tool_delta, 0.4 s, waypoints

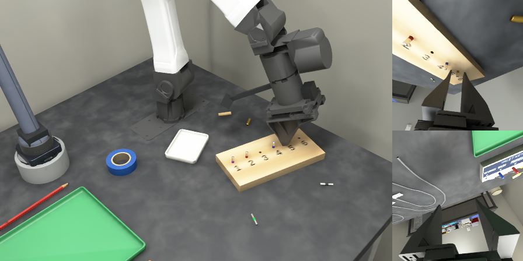R -335 507 229, 43 81 -40, 80 -13 59, 75. L 162 598 696, 37 91 -19, 45 1 90, 26. Camera 631, -3 64 77, 100 4 0

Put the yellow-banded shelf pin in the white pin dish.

L500500499501500501474
